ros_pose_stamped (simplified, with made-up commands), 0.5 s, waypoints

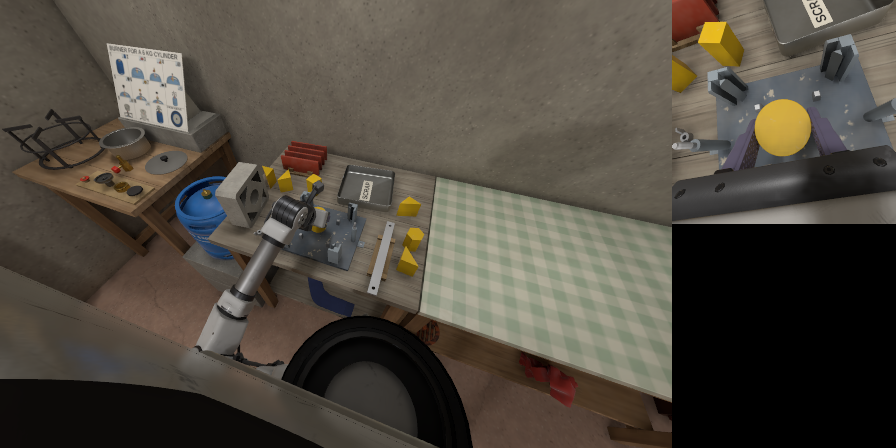R 674 231 871, 64 -1 -77, -2 -100 -1, 55. Base. Camera 242 24 1432, 59 20 -79, 32 -95 0
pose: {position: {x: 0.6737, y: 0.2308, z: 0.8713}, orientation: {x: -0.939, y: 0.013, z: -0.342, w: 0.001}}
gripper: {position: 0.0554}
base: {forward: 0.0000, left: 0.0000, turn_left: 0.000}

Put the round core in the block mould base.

pose: {position: {x: 0.6763, y: 0.2273, z: 0.8673}, orientation: {x: -0.942, y: 0.011, z: -0.336, w: -0.005}}
gripper: {position: 0.0454}
base: {forward: -0.0001, left: 0.0000, turn_left: 0.000}
